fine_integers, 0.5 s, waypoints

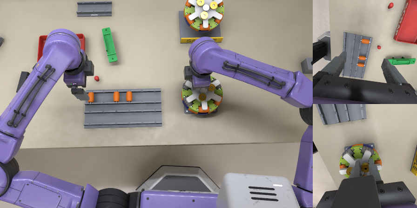R 475 17 102, 0 0 -100, 99 12 0, 23. L 438 365 175, 0 0 -100, 100 7 0, 94. Base. Camera 142 132 963, 29 1 -96, 5 -100 0
47506,1655,10235,20794,23548,-8,2310,43816,36475,17488,21382,22997,12,9400,0,0,0

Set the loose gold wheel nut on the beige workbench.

47285,1320,12593,20871,23478,-13,1557,43804,36466,17490,21383,22996,12,9400,11,1,1
